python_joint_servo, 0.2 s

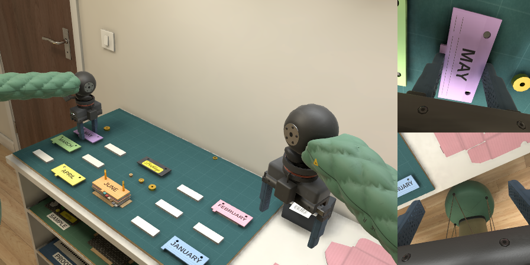R joints 107 39 -84 113 -71 100 -104, 651 -85 1090, 0 0 -100, 0 -100 0, 110. L joints -38 99 26 84 99 -79 -81, 656 834 830, 0 0 -100, 98 20 0, 49. Torso joints 524. Camera 144 -369 1606, 58 64 -51, 77 -64 6
right.servo_j([1.871, 0.687, -1.471, 1.978, -1.244, 1.737, -1.811])
right.gripper.move(0.110)
left.servo_j([-0.655, 1.732, 0.455, 1.458, 1.724, -1.377, -1.407])
left.gripper.move(0.049)
torso.move(0.524)

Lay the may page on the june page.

left.servo_j([-0.653, 1.730, 0.455, 1.458, 1.724, -1.380, -1.408])
left.gripper.move(0.044)
